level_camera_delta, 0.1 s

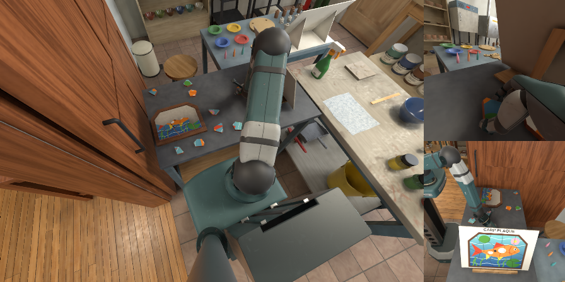R 171 789 731, -37 86 35, 68 0 73, 31, tips 15 15 124, 15 76 126, 6 44 68. Base. Camera 817, 0 90 43, 100 0 0

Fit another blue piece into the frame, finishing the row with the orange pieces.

R478480484498497501485t500503500i500496500m500500500 B500500500
